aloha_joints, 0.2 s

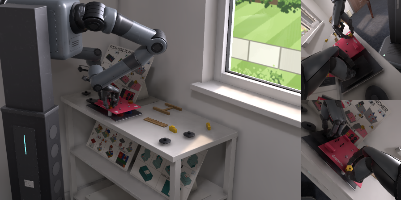R joints 43 58 -113 125 -7 -81 135, 338 -157 65, -1 1 -100, 94 -35 -1, 17, tips 17 29 123, 25 64 124, 6 61 123, -14 43 57. L joints 44 16 -60 66 84 -68 -80, 481 -47 47, 0 0 -100, 52 86 0, 8, tips 16 -33 123, 24 -57 125, 6 -58 125, -14 -43 56. Torso joints 771. Base. Camera -1542 -1036 849, 89 31 -34, 33 -94 0
[0.775, 0.271, -1.040, 1.145, 1.472, -1.195, -1.396, 0.09, 0.016, -0.033, 0.123, 0.024, -0.057, 0.125, 0.006, -0.058, 0.125, -0.014, -0.043, 0.056, 0.757, 1.015, -1.970, 2.181, -0.115, -1.415, 2.349, 0.18, 0.017, 0.029, 0.123, 0.025, 0.064, 0.124, 0.006, 0.061, 0.123, -0.014, 0.043, 0.057, 0.771, 0.000, 0.000, 0.000]

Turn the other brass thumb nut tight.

[0.775, 0.265, -1.041, 1.127, 1.472, -1.193, -1.408, 0.00, 0.018, -0.051, 0.117, 0.024, -0.047, 0.121, 0.006, -0.050, 0.122, -0.013, -0.043, 0.056, 0.644, 0.871, -1.772, 2.136, 0.145, -1.730, 2.604, 0.02, 0.020, 0.045, 0.118, 0.024, 0.054, 0.121, 0.006, 0.056, 0.121, -0.013, 0.042, 0.057, 0.771, 0.000, 0.000, 0.000]
